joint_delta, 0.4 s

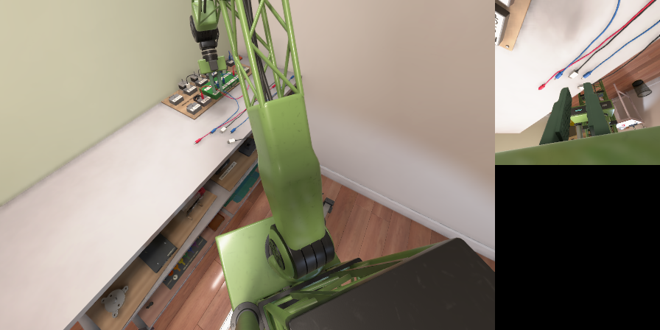R joints -3 35 98 1 73 2, 749 46 138, -46 -1 -89, 2 -100 0, 21. Torso joints 543. Base. Head -20 55. Camera 7 171 632, 53 -19 -82, -34 -94 0

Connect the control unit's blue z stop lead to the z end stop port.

R514512533592540592500 B500500500 E500500
